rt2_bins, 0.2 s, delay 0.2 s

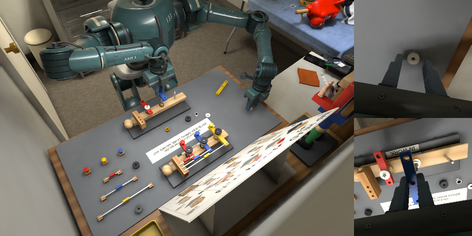R 303 -108 1010, 0 0 -100, 1 100 0, 15. L 520 248 899, 0 0 -100, 1 100 0, 35. Base. Camera 857 -430 1699, -48 36 -80, 58 82 2

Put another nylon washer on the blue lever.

0 128 128 118 128 128 128 255 128 128 124 128 128 128 174 128 128 128
